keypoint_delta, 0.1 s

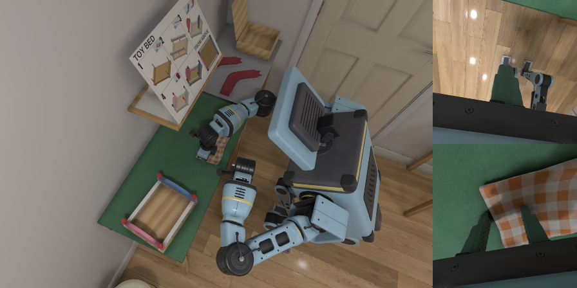R 25 1171 605, 1 100 0, 41 -1 91, 46. L 156 1093 419, 0 100 0, 39 0 92, 0. Base. Camera 1965, 5 86 50, 100 -6 0

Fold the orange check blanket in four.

R500504500502500504498500496 L499500500501501500501501500 B500500500
